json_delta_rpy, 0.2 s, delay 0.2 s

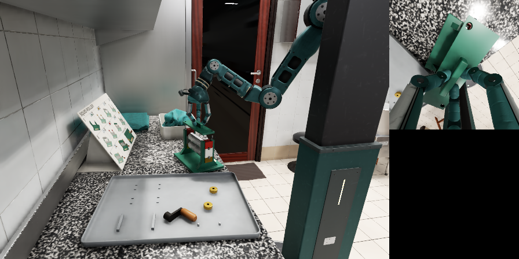R 221 423 1036, 1 1 -100, 28 -96 0, 19, tips 0 -14 155, 17 10 153, -17 10 152. Base. Camera -770 631 1358, 93 -18 -33, -19 -98 1

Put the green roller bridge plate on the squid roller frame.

{"arm": {"position": {"x": -0.8, "y": -0.2, "z": -1.9}, "grip": 0.03}}
